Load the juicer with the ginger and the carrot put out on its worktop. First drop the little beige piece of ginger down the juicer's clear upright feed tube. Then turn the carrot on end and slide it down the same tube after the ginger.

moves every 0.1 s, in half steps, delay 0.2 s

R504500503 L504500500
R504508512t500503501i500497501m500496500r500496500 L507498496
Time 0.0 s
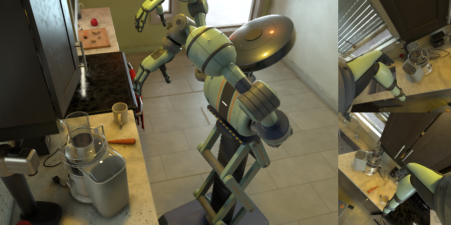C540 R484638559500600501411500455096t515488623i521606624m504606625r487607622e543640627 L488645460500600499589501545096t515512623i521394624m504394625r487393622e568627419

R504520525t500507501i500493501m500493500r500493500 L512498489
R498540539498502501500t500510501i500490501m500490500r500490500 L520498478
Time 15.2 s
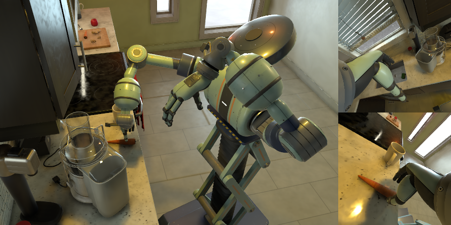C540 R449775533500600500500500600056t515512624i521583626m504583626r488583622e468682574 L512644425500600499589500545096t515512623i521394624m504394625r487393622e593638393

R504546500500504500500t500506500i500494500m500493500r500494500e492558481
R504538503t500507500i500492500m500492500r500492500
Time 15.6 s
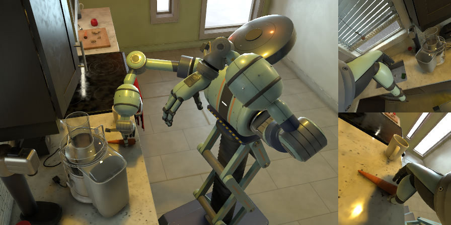C540 R449784533500600500504500600043t515518624i521577626m504575626r488577622e467690573 L512645425500600499589500545096t515512623i521394624m504394625r487393622e593638393

Rt500510500i500489500m500489500r500489500
Rt500510500m500489500r500489500
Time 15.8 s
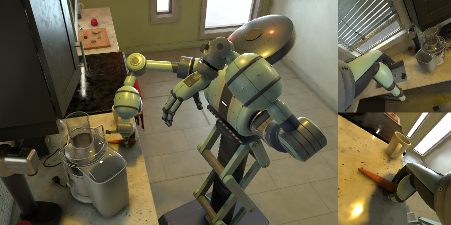C540 R449786533500600500504500600031t515524624i521570626m504570626r488570622e467691572 L512645425500600499589500545096t515512623i521394624m504394625r487393622e593638393

Rt500501499i500497499m500499499r500499499
R504500503t501511497i499494498m500499498r500497499
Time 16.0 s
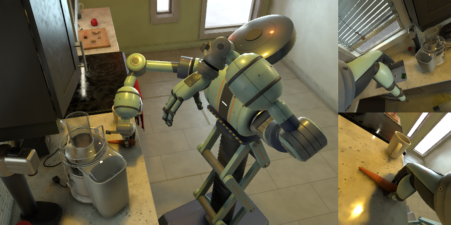C540 R449786533500600500503500600026t515525625i521565626m504565627r487565623e467691572 L512645425500600499589500545096t515512623i521394624m504394625r487393622e593638393

Rt501521493i499490496m500497497r500497499
Rt502526491i499487495m500494497r500497499
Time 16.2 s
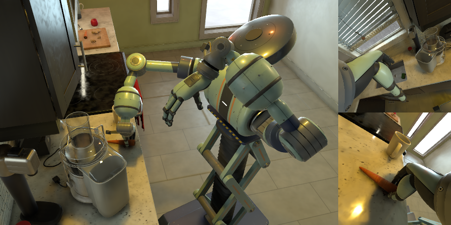C540 R449786533500600500503500600026t515524625i521565626m504565626r487565622e467691572 L512645425500600499589500545096t515512623i521394624m504394625r487393622e593638393

Rt501525492r501496499
Ri500485496m501493498
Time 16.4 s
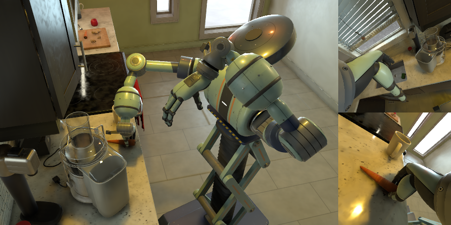C540 R449786533500600500503500600024t516526624i521565625m504565625r487564622e467691573 L512645425500600499589500545096t515512623i521394624m504394625r487393622e593638393

hold
Rt500524492
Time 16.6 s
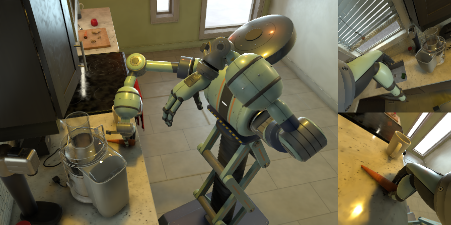C540 R449786533500600500503500600024t516527624i521565625m504565625r487564622e467691573 L512645425500600499589500545096t515512623i521394624m504394625r487393622e593638393

hold
R503494501
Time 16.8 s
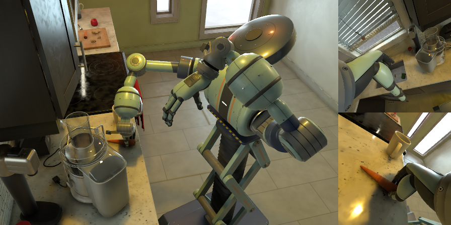C540 R449786533500600500504500600024t516526624i522565626m504565625r488565622e467691573 L512645425500600499589500545096t515512623i521394624m504394625r487393622e593638393

R503480501
R504458500500502500500
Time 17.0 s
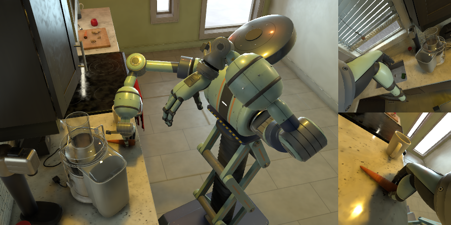C540 R449786533500600500503500600024t516526624i522565626m504565625r488565622e467691573 L512645425500600499589500545096t515512623i521394624m504394625r487393622e593638393

R510430493498504501500
R518408486495508503500
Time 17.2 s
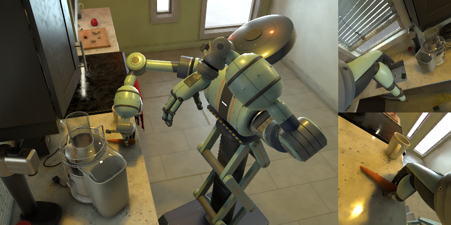C540 R449783533500600500504500600024t516526624i522565626m504565625r488565622e467690573 L512645425500600499589500545096t515512623i521394624m504394625r487393622e593638393

R521396480490518507500
R521396475485528510500
